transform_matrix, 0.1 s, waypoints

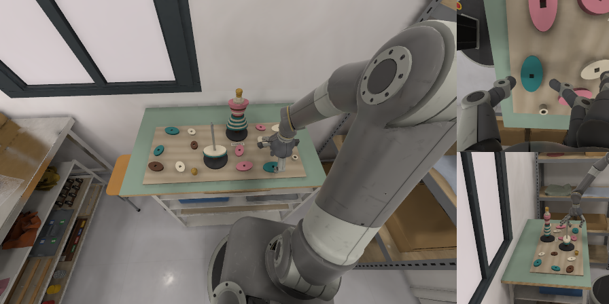R 464 39 70, 0 0 -100, 97 25 0, 67, tips 0 -46 176, 30 124 157, 0 44 178, -30 125 157. Base. Camera 9 170 768, 55 11 -83, 19 -98 0
matrix: -0.254 0.967 -0.002 0.464 0.967 0.254 0.002 0.039 0.003 -0.002 -1.000 0.070; gripper: 0.067; thumb: 0.000 -0.046 0.176; index: 0.030 0.124 0.157; middle: 0.000 0.044 0.178; ring: -0.030 0.125 0.157
base: 0.000 0.000 0.000

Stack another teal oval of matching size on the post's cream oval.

matrix: -0.253 0.968 -0.003 0.462 0.968 0.253 0.000 0.039 0.001 -0.003 -1.000 0.067; thumb: 0.000 -0.047 0.176; index: 0.030 0.123 0.158; ring: -0.030 0.124 0.157
